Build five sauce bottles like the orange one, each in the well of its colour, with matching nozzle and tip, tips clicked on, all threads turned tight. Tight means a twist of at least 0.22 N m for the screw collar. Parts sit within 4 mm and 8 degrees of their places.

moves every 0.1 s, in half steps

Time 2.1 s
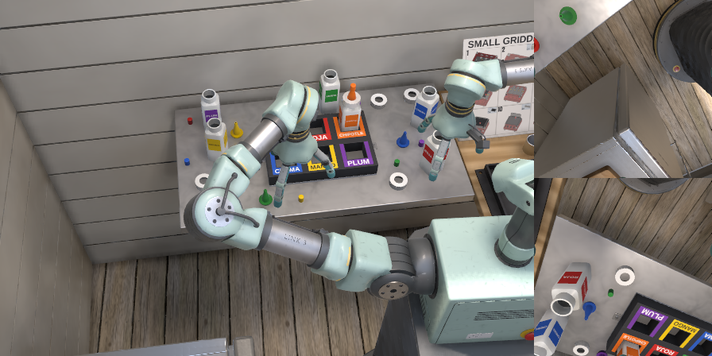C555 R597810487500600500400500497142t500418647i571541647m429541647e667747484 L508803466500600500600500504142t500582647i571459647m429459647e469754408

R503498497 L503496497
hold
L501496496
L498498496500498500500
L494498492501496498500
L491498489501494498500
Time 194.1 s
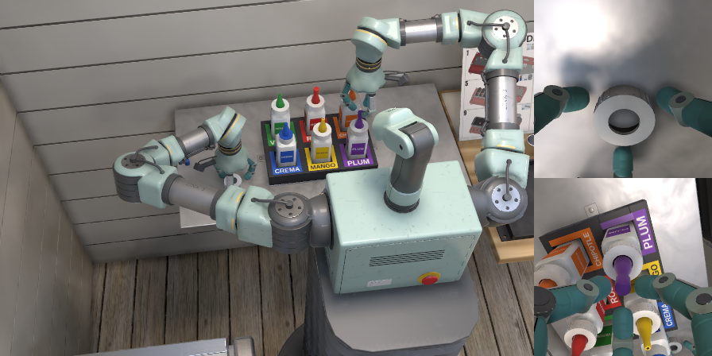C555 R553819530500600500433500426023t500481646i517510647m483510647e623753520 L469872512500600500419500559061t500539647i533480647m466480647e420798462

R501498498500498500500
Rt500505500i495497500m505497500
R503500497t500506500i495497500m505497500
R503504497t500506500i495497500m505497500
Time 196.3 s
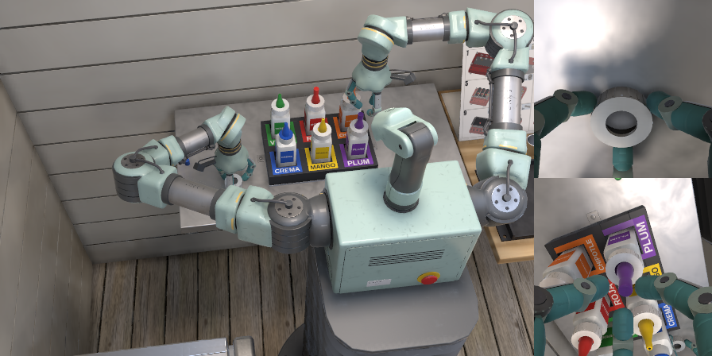C555 R558817529500600501430500429027t500478646i518511646m482511646e628752518 L469872512500600500419500559045t500530647i527483647m474485647e420798462

R604542483502532501500 L503460500500498500500m504503500
R604566483502536501500 L504430501m505503500
R592584484503540503500 L507402501t500492498i491505497m507504498
R571602484503542503500 L513380500t500485495i483510493m514507494e504446508
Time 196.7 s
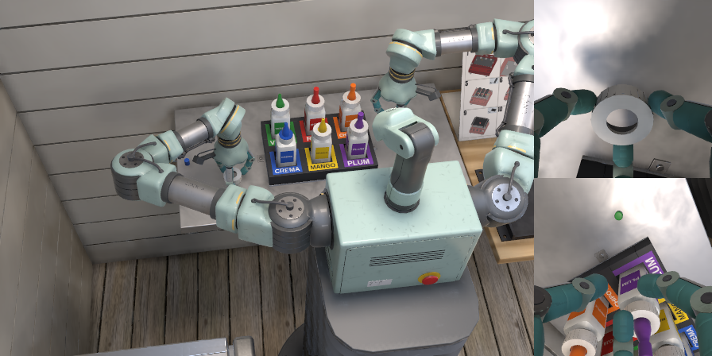C555 R574826527499600502417500445029t500477646i519511646m481512647e644758516 L469862512500600500419500559044t500531647i528484647m476487647e420794462

R553618487503544503500 L519370503t500480492i477513489m520511489e510440519
R535628490502542501500 L530368507t500482493e515436529
R524628494502540501500 L542372512
R515614495502532501500 L560382519
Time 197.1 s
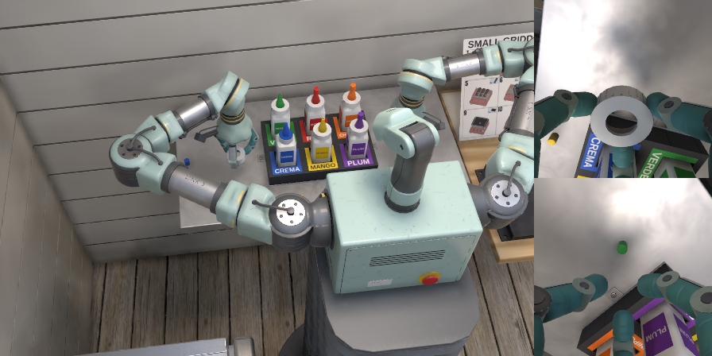C555 R581848526499600504406500467029t500477646i519511646m481512647e650772518 L473840513500600501419500559041t500529646i526484646m477487646e422783465

R510592495503524503500 L576392525i479514490
R505562497503516503500 L595408531499500502500
R503538497502510501500 L605422534
L606438533
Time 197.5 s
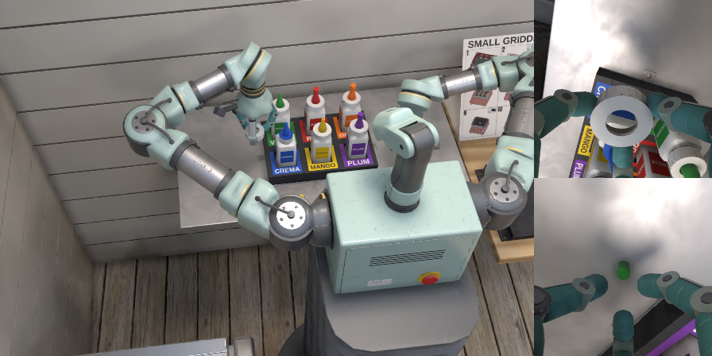C555 R582861525498600505402499478029t500477646i519511646m481512647e651782519 L487824519500600500419500559041t500529646i526484646m477487646e431774478

R501504498 L599452532
L583472526
L563490519
L539506510
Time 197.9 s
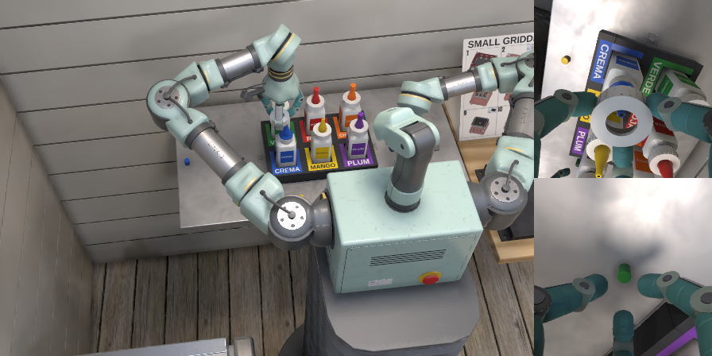C555 R583862525498600505402499479029t500477646i519511646m481512647e651783520 L502818524499600500419500559041t500529646i526484646m477487646e442769490

R500498497 L520512504
hold
hold
hold
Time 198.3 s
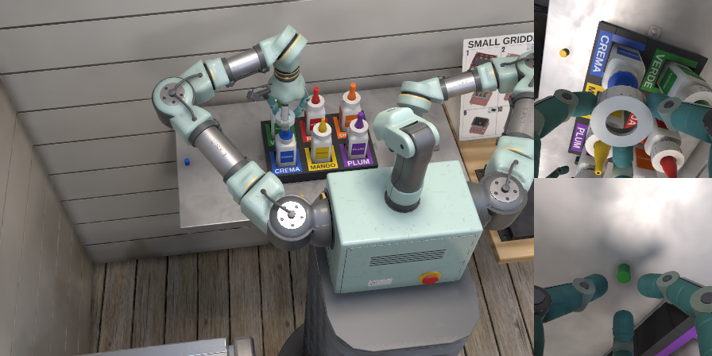C555 R582862525498600505402499479029t500477646i519511646m481512647e651783520 L505820525500600500419500559041t500529646i526484646m477487646e444770492

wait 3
R498498499 L500498497
hold
hold
L500498497
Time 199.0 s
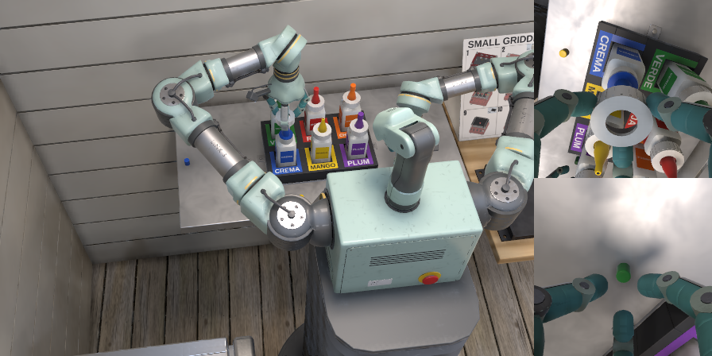C555 R582862526498600505402499479029t500477646i519511646m481512647e651783520 L505820525500600500419500559041t500529646i526484646m477487646e444771492

hold
L500498497
hold
R500502497 L501504498
R501510496e499502502 L503514500501498498500
R501524496 L503530500501496498500
R500534497 L503546500501494498500
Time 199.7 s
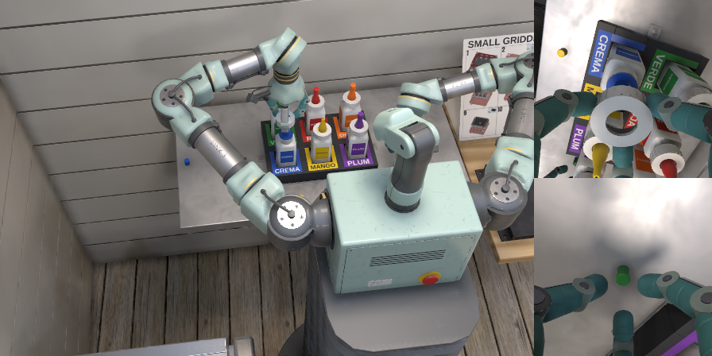C555 R582863525498600505402499479029t500477646i519511646m481512647e650783520 L505823525500600500418500558041t500529646i526484646m477487646e443773492

R500540497 L503554500500494500500
R501538498 L503554500500494500500
R501530498 L501546498500470500500
R501518498 L500534497500426500500
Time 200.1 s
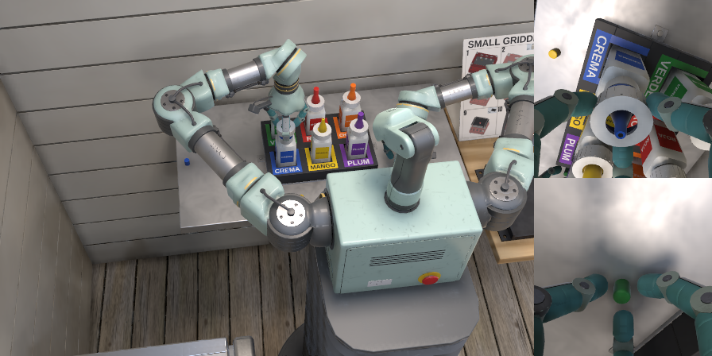C555 R582870525498600505402499479029t500477646i519511646m481512647e650788520 L505832525500600500415500552041t500529646i526484646m477487646e443779493

R500508497 L500522497500384500500i479515490m519510490
L500516497500362500500
L500512497500354500500
R501498498 L500510497500352500500
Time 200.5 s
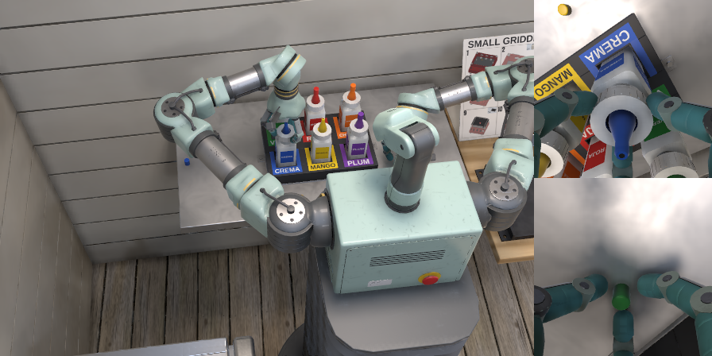C555 R582872525498600505402499479029t500477646i519511646m481512647e649789521 L505836525500600501402500483041t500529646i527485646m478487646e443786494

L500506497500366500500
L500504497500392500500
L500502497500426500500
Li475509491m515515492
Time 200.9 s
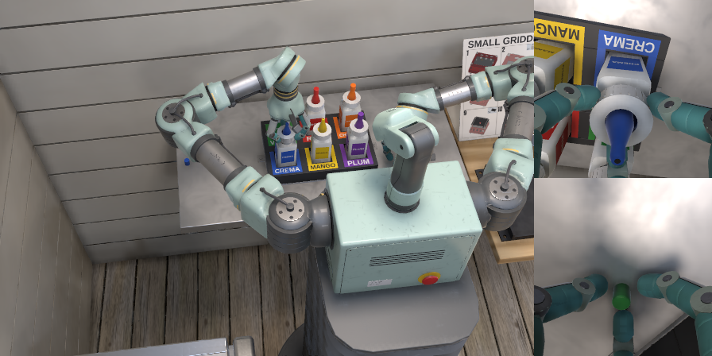C555 R582872525498600505402499479029t500477646i519511646m481512647e649789521 L504837525500600500434500425042t500529646i530490646m482482645e443791494

Li473505490m512518492
L503500497500494500500i472503490m511520492
Lt501483493i471502490
Lt501483493i471501490m511521492
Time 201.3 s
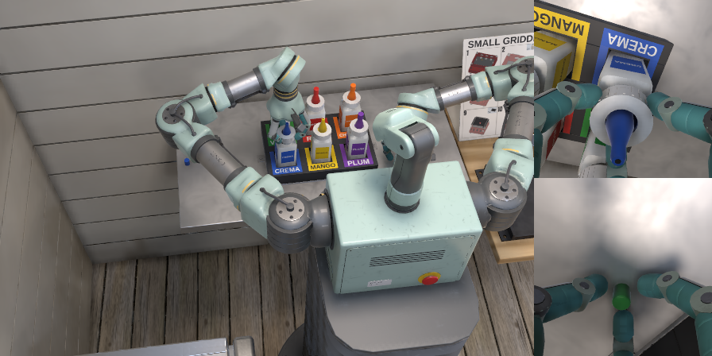C555 R582872525498600505402499479029t500477646i519511646m481512647e649789521 L504837525500600500439500421042t500529646i530491646m481482645e443791494

L503500497500504500500t501480492i467503487m514523489
L501500498500534500500t501472487i458508479m523528481
L503500500500570500500t501471486i457508478m525529480
L503502500502606501500t501471486m526528479
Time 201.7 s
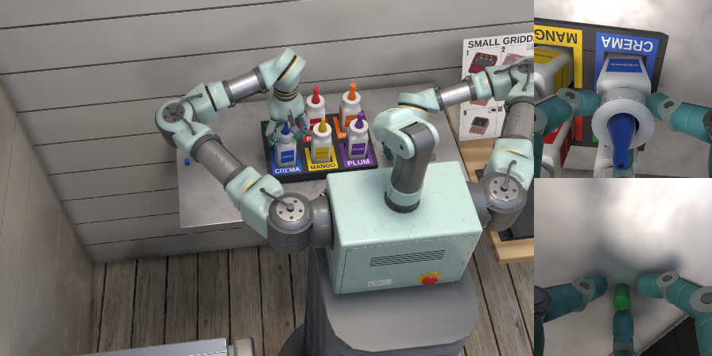C555 R582871525498600505402499479029t500477646i519511646m481512647e649789521 L504837525500600500422500438040t500529646i523485646m474488646e443790494

L503502500502628501500t501471486i463512479m531525478
L503502500500640500500t501471485i470515481m536521477
L503502500500644500500t501472486i477519484m541517476
L503502497498646499500i479521485m543515476
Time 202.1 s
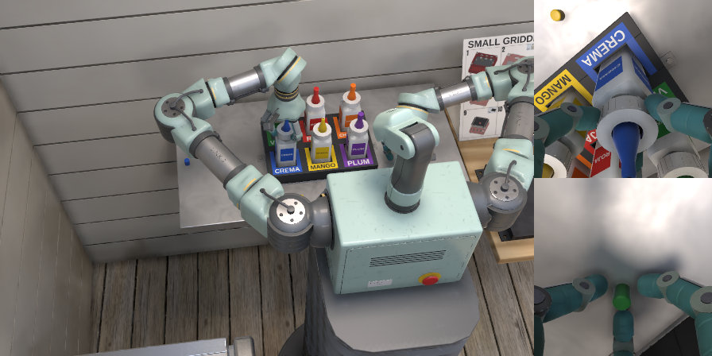C555 R582871525498600505402499479029t500477646i519511646m481512647e649789521 L505837525500600501401500513041t500528646i515481644m467491647e443785494

L503502497498648499500i479522485m543515476
L503502497498648499500
L503504497500650500500i478522485m542516476
L503504497500648500500
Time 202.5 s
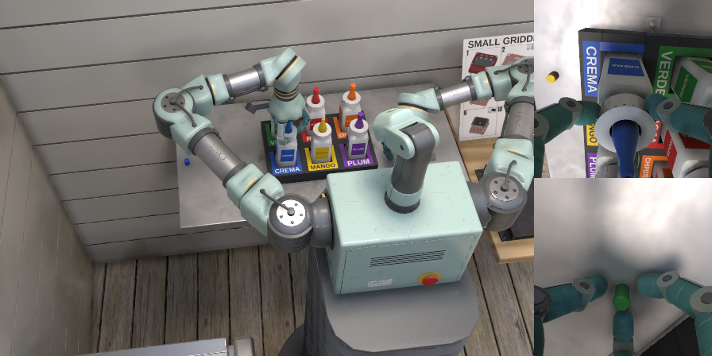C555 R582871525498600505402499479029t500477646i519511646m481512647e649789521 L505837525501600500445500583041t500528646i519483645m471488646e442780493

L502504494500648500500
L501502496500648500500i475522483m541518475
L503502497500650500500
L501502496500650500500
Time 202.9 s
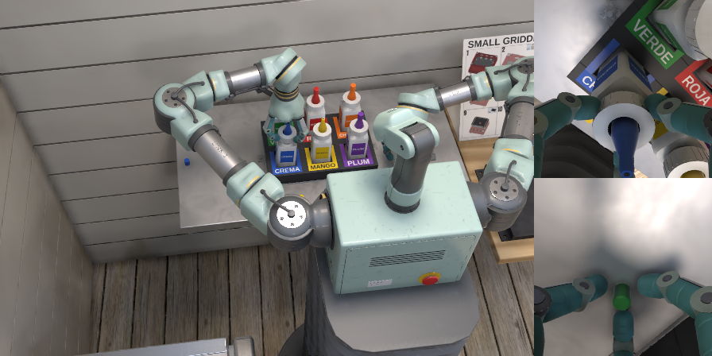C555 R582872525498600505402499479029t500477646i519511646m481512647e649789521 L505837525500600499527501596040t500528646i523485646m474485646e443776492

L501502496501650498500i471520482m538520475
L501502496501648498500
L500502497501648498500i468518481m536522476
L500502497501648498500m535522477
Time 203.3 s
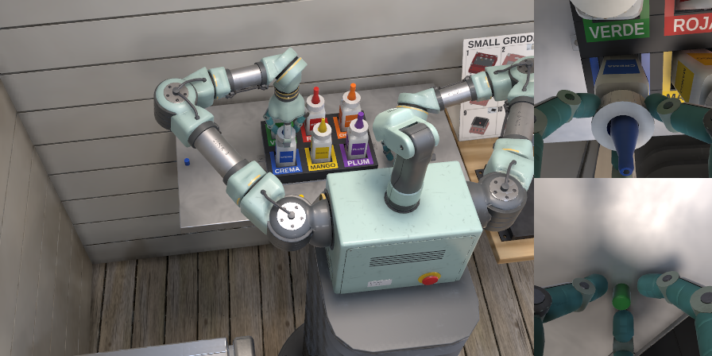C555 R582871525498600505402499479029t500477646i519511646m481512647e649789521 L505837525500600499590501543040t500528646i524485646m475485646e443772492

L500502497501648498500e507474498
L500502497500648500500
L500500497500650500500
L500500497498650499500
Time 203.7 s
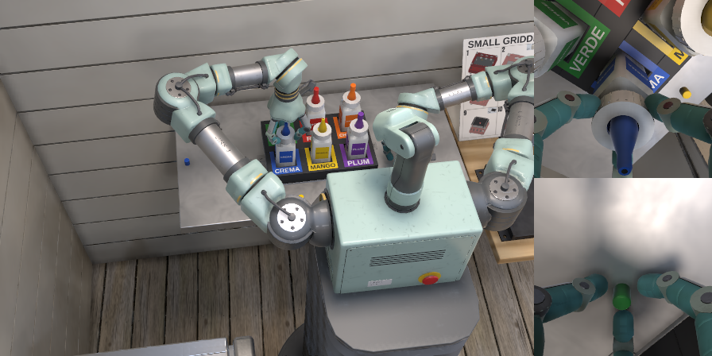C555 R582871525498600505402499479029t500477646i519511646m481512647e649789521 L504837525499600499592501460040t500528646i524485646m475485646e445767491

L500500497498650499500
L500500497498648499500
L501500498500648500500
L501500498501646498500
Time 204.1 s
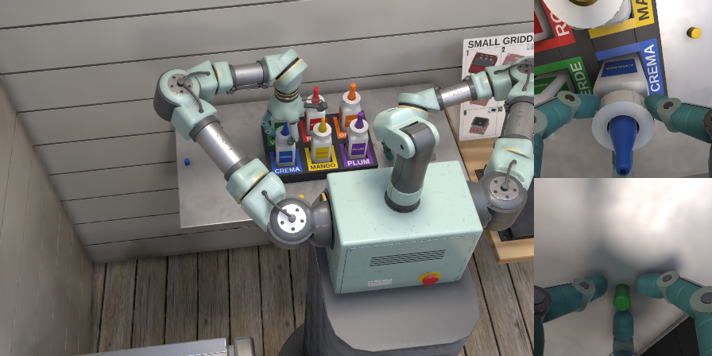C555 R582872525498600505402499479029t500477646i519511646m481512647e649789521 L504838525498600500529501404040t500528646i523485646m475485646e445764491

L500500500500644500500i468517481m535522477
L500500500498624499500
L500500500498596499500
L500500500500558500500
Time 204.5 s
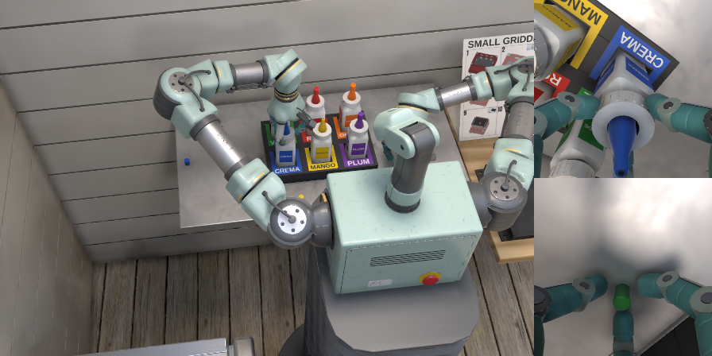C555 R582871525498600505402499479029t500477646i519511646m481512647e649789521 L504838525499600500462500407040t500528646i523485646m475486646e446762490

L501500498500528500500
L500500497500510500500
hold
hold
hold
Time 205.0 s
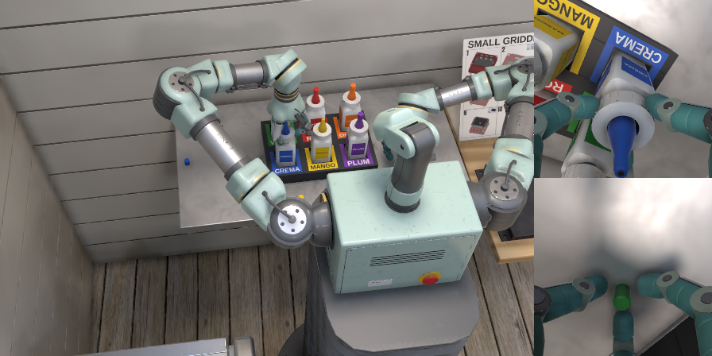C555 R582872525498600505402499479029t500477646i519511646m481512647e649789521 L504838525499600501455500411040t500528646i523485646m475486646e446762490

Lt500485495i483510493m520512491
L501500498500492500500t500499500i499500500m501500500
L500500497500464500500t500501500i501499500m499499500
L500500497500430500500t500502500i502499500m498499500
L500500497498398499500t500503500i502498500m498499500
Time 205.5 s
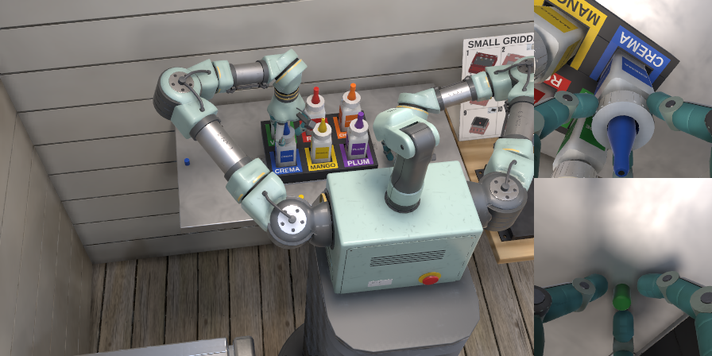C555 R582872525498600505402499479029t500477646i519511646m481512647e649789521 L505838525499600501470500404046t500530646i526484646m472484646e446762490

L501496498498376499500t500504500i502498500m497499500
L503494497500366500500m498499500
L503492497500362500500i503499500
L503494497501360498500t500501500i503500500
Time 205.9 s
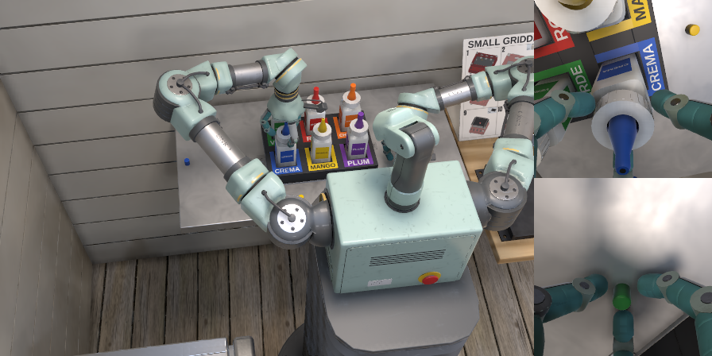C555 R582872525498600505402499479029t500477646i519511646m481512647e649789521 L505837525499600500543500410052t500534646i528482646m470483646e445765491

L501494498501360498500t500501500i503500500m499499500
L501496498500360500500t500501500
L500496497500360500500t500501500e499512504
L500498497500358500500
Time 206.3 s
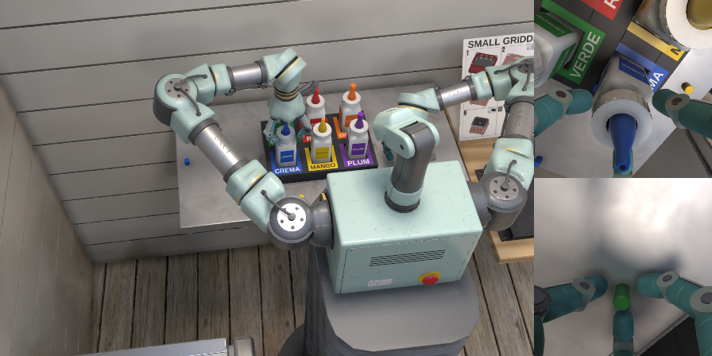C555 R582871525498600505402499479029t500477646i519511646m481512647e649789521 L505837525500600500596500470055t500535646i530482646m469482646e444768491

L500498497500360500500
L501498496500360500500
L501498498500360500500
L501498498500360500500
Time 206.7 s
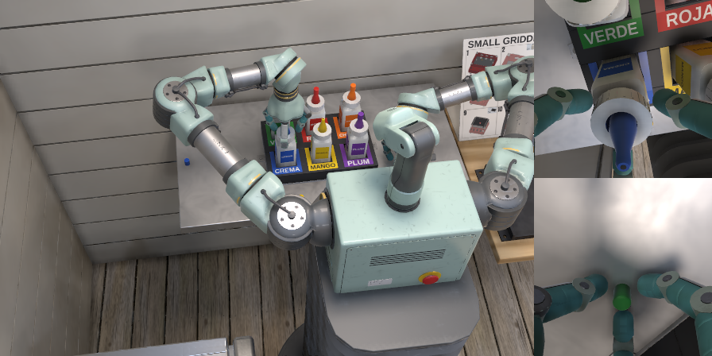C555 R582872525498600505402499479029t500477646i519511646m481512647e649789521 L505837525500600500587500550055t500535646i530482646m469482646e443771491

L501498498500360500500
L500498497500360500500
L501498496500360500500
L501498496500360500500
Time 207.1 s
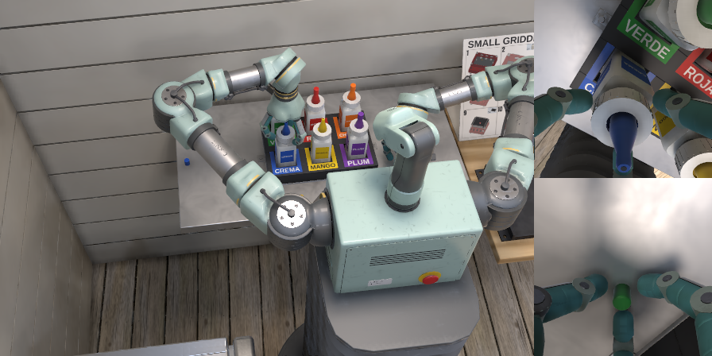C555 R582872525498600505402499479029t500477646i519511646m481512647e649789521 L505837525500600500522500597055t500535646i530482646m469482646e442775492

L503496497500360500500
L501498498500360500500
L501498498500362500500
L501498498499382502500
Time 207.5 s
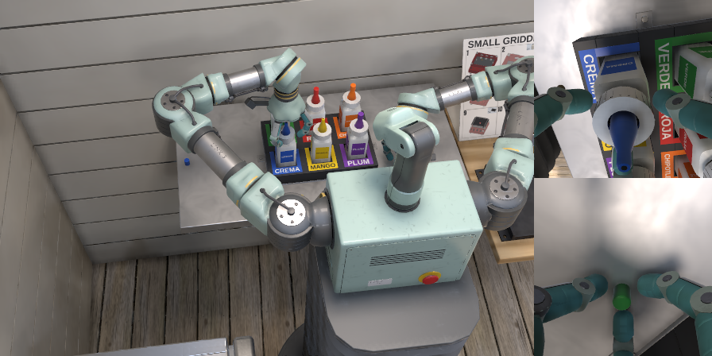C555 R582872525498600505402499479029t500477646i519511646m481512647e649789521 L505837525500600500444500583055t500535646i530482646m469482646e442779492

L501498498500408500500
L501496498500444500500
L500498497
hold
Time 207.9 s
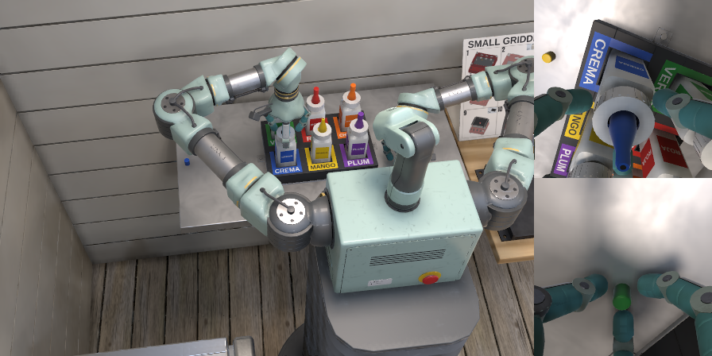C555 R582872525498600505402499479029t500477646i519511646m481512647e649789521 L505837525500600500415500553055t500535646i530482646m469482646e442781493

hold
hold
Lt500496500i497502500m503502500
Li496503500m504502500
L501498498500502500500t500496500
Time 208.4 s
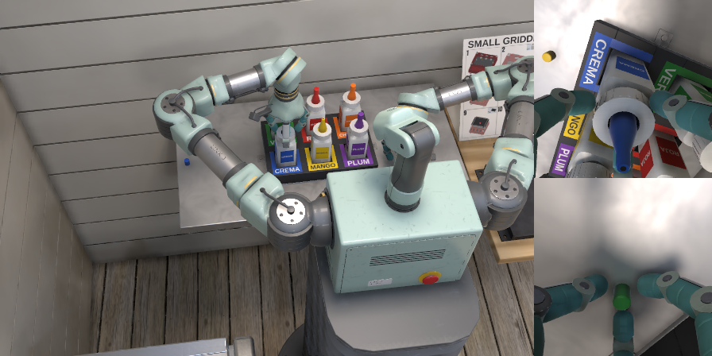C555 R582872525498600505402499479029t500477646i519511646m481512647e649789521 L505837525500600500415500553049t500532646i528484646m472484646e442782493

L501496498500508500500t500496500i496503500m504502500
L503496497500534500500t500496500i496502500m503502500
L503498497500566500500t500501500i501500500m503502500
L503498497500600500500t500495498i494504498m506503498
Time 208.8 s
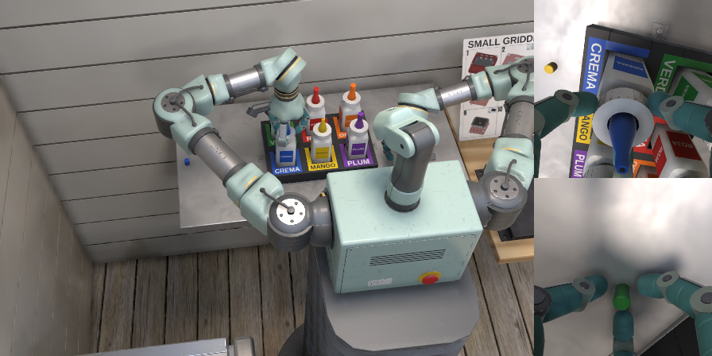C555 R582872525498600505402499479029t500477646i519511646m481512647e649789521 L505837525500600500430500571045t500531647i527484647m474485646e442780493

L500498497500622500500t500484494i481513491m519511491
L500498497500634500500t500473488i468520481m530516483
L501498498500638500500t500471486i466521478m533518480
L501498498501640498500
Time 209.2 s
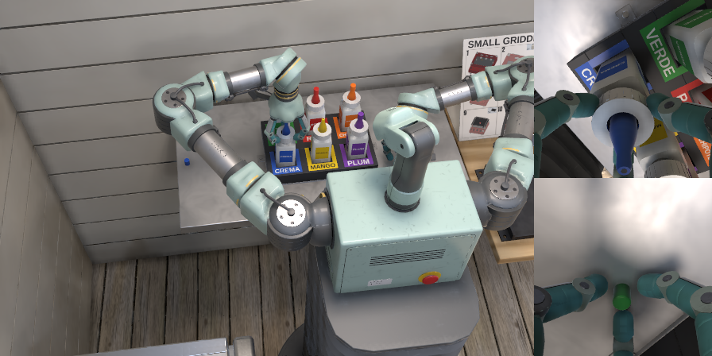C555 R582872525498600505402499479029t500477646i519511646m481512647e649789521 L505837525500600500499500600041t500528646i525485646m476487645e443776492

L501498498501640498500i467521478
L501496498501640498500t500473487
L501496498500640500500
L501496498502640501500
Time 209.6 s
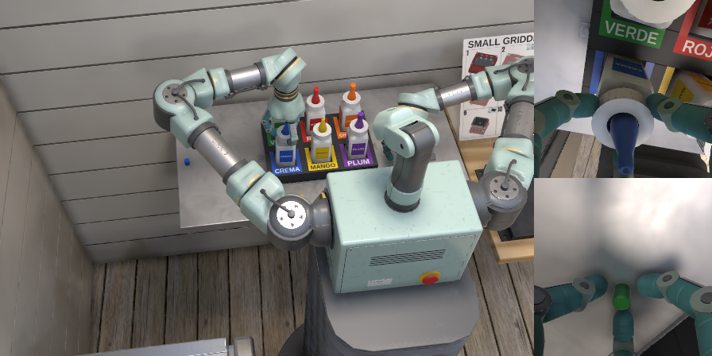C555 R582871525498600505402499479029t500477646i519511646m481512647e649789521 L505837525500600499573500569041t500528646i525485646m476487645e443773492

L503498497500638500500
L503498497501638498500
L501498498501640498500
L501498498501640498500
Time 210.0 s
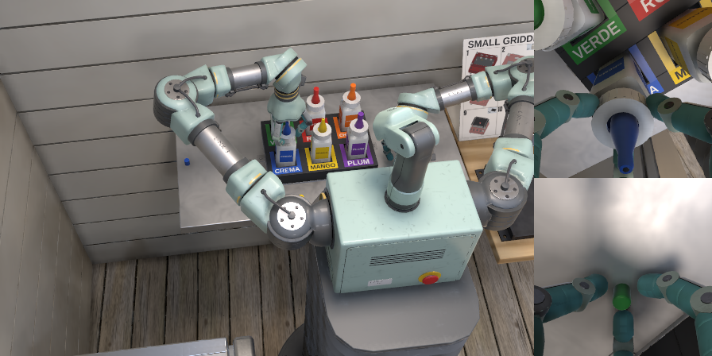C555 R582872525498600505402499479029t500477646i519511646m481512647e649789521 L505837525500600500600500494041t500528646i525485646m476487645e444769491

L501498498501640498500
L501498498500640500500
L501498498500640500500i467522478m533516480
L503498497500640500500e508478499
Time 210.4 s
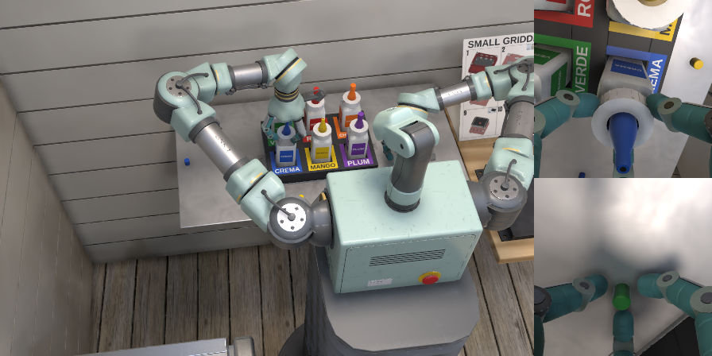C555 R582872525498600505402499479029t500477646i519511646m481512647e649789521 L505838525499600500564500423041t500528646i525485646m476486645e445766491

L503498497501640498500
L503496497501640498500
L501496498501636498500
L500496497500616500500
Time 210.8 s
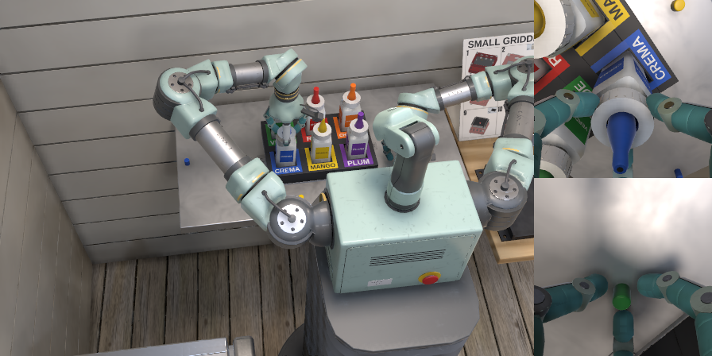C555 R582872525498600505402499479029t500477646i519511646m481512647e649789521 L505838525500600500489500401041t500528646i525485646m476486645e446763491

L501498498500590500500
L501498498500556500500
hold
hold
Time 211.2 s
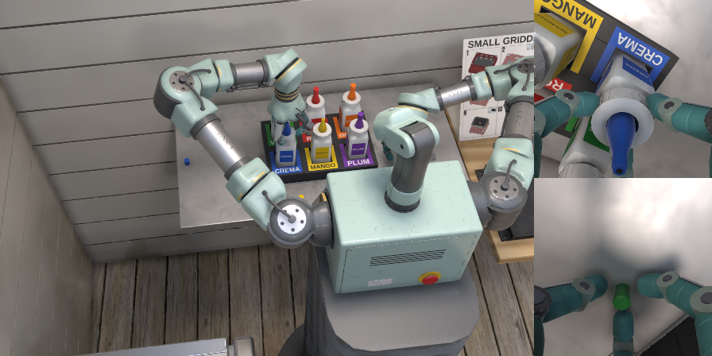C555 R582871525498600505402499479029t500477646i519511646m481512647e649789521 L505838525499600500458500409041t500528646i525485646m476486645e446761490

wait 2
Lt500479491i474517485m525513487
L503498497500494500500t500493498i490506497m509505497
L503498497500464500500t500501500i501500500m499500500
L501496496500428500500t500502500i501499500m498499500
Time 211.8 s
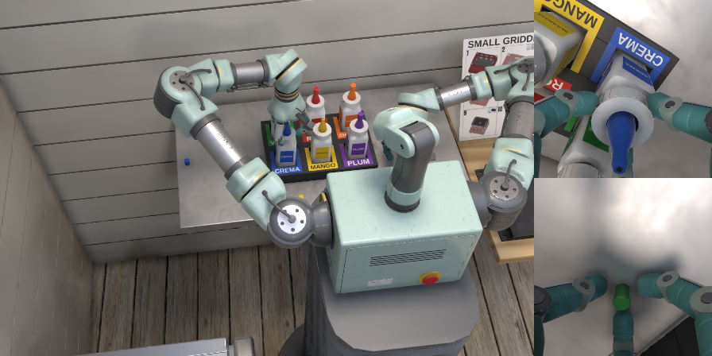C555 R582872525498600505402499479029t500477646i519511646m481512647e649789521 L505838525499600500463500407043t500530646i526485647m476486645e446762491

L500496497501392498500t500503500i502499500m497498500
L500498497501368498500t500503500i502499500
L500498497501356498500m498499500
L500498497500352500500t500501500i502499500m498499500
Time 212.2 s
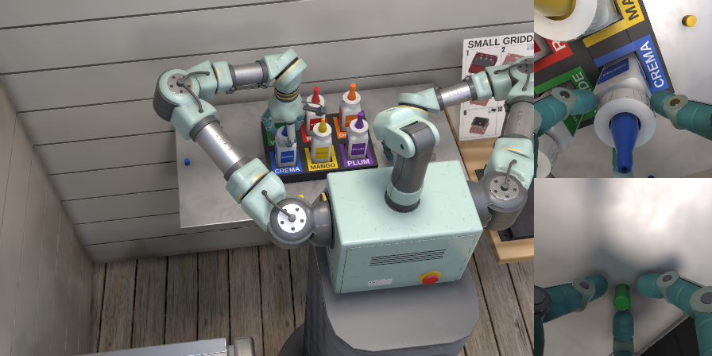C555 R582872525498600505402499479029t500477646i519511646m481512647e649789521 L505838525500600500531500405050t500534646i529484647m473484646e445764491

L501496498500350500500
L501498498500350500500
L503498497500350500500
L500498497500350500500e499516504
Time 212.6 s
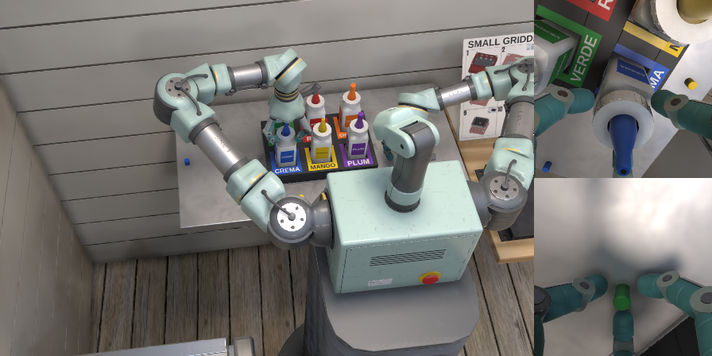C555 R582872525498600505402499479029t500477646i519511646m481512647e649789521 L505837525500600500593500463052t500534646i530483647m471483646e444768491

L500498497500350500500m499500500
L500496497500350500500t500501500
L503498497500352500500i500499500
L501498498500352500500i501499500m499499501
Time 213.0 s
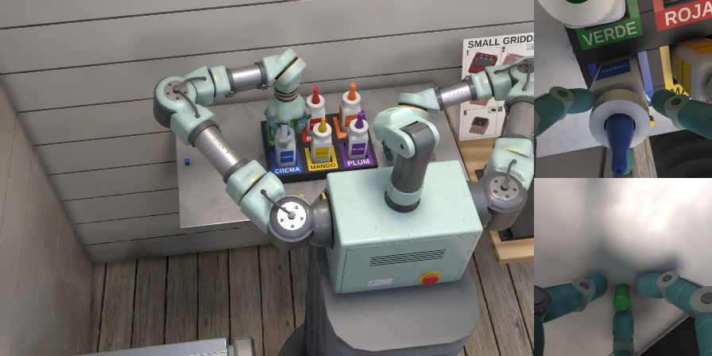C555 R582872525498600505402499479029t500477646i519511646m481512647e649789521 L505837525500600500588500548053t500534646i530483647m471483646e443770491

L501498498500350500500t500501501m499499501
L500498497500350500500
L500498497500350500500t500501500m499500500
L501498496500354500500
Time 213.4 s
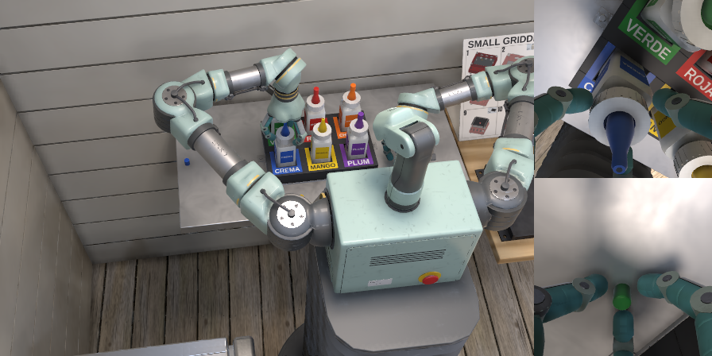C555 R582872525498600505402499479029t500477646i519511646m481512647e649789521 L505838525500600500519500598055t500535647i531482647m469482647e443775492

L503496497500374500500
L501498498499402502500
L501498498499440502500
hold
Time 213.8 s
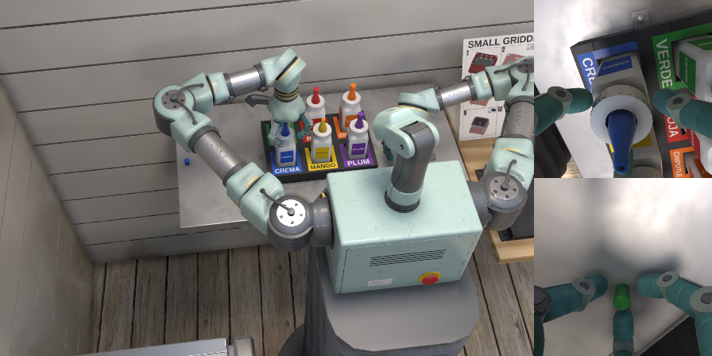C555 R582872525498600505402499479029t500477646i519511646m481512647e649789521 L505838525500600500458500591055t500536646i531482647m469482646e442778493

hold
hold
hold
Lt500496500i496502500m503502500
Li496503500m504502500
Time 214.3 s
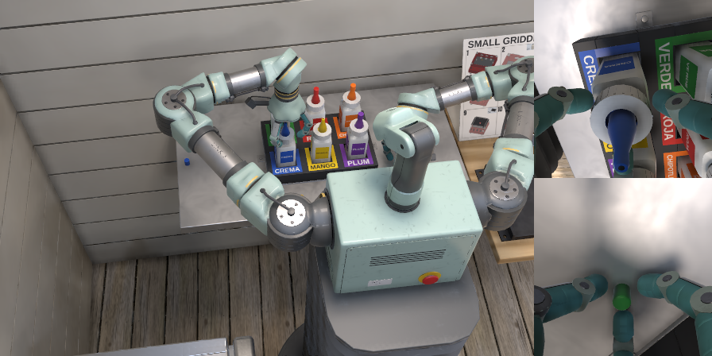C555 R582872525498600505402499479029t500477646i519511646m481512647e649789521 L505838525500600499454500589052t500534646i529483647m470483646e443778493

L500498497500502500500t500496500i496503500m504502500
L500498497500508500500t500496500i496503500m504502500
L500498497500534500500t500496500i498501500m504502500
L501496498501566498500t500501500i500500499m504502500
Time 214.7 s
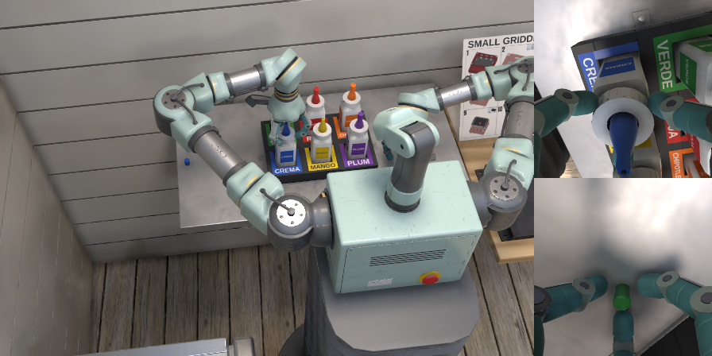C555 R582872525498600505402499479029t500477646i519511646m481512647e649789521 L505838525500600499464501593045t500531647i527484647m474485647e443778493

L501498498501598498500t500499500i498501499m501500500
L503498497502620501500t500488496i484510493m513508494
L501498496502630501500t500476490i472517485m525514486
L501496498500636500500t500471486i465522478m534519478
